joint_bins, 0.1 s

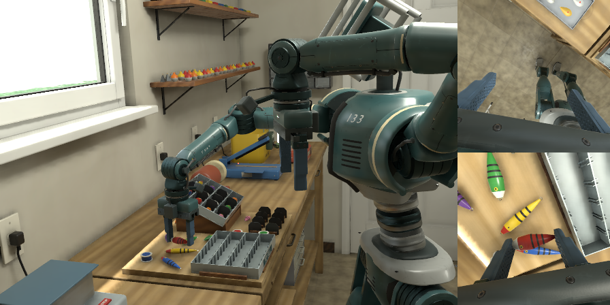R joints 92 30 -112 76 -83 70 -10, 545 -181 77, 0 0 -100, -82 57 0, 61. L joints -5 127 31 122 -47 88 -137, 314 274 375, 0 0 -100, 0 -100 0, 110. Torso joints 492. Base. Camera 489 1078 603, -7 -97 -22, -100 9 -5

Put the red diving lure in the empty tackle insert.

132 128 124 139 128 125 169 118 128 128 128 127 129 129 128 255 127 128 128 128
